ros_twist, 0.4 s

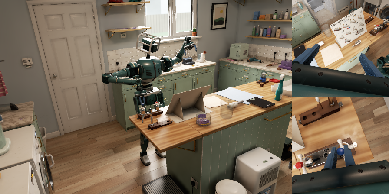R 398 -290 1025, 45 -7 -89, -17 -99 -1, 20. L 204 431 1379, 73 -37 -57, -63 -69 -36, 110. Base. Camera 1987 -1058 1811, -83 42 -38, 47 88 -6

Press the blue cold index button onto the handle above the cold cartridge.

right_twist: {linear: {x: 0.001, y: -0.002, z: -0.004}, angular: {x: 0.00, y: 0.00, z: 0.00}}
right_gripper: {position: 0.000}
left_twist: {linear: {x: 0.000, y: 0.000, z: 0.000}, angular: {x: 0.00, y: 0.00, z: 0.00}}
left_gripper: {position: 0.110}
cmd_vel: {linear: {x: 0.000, y: 0.000}, angular: {z: 0.000}}
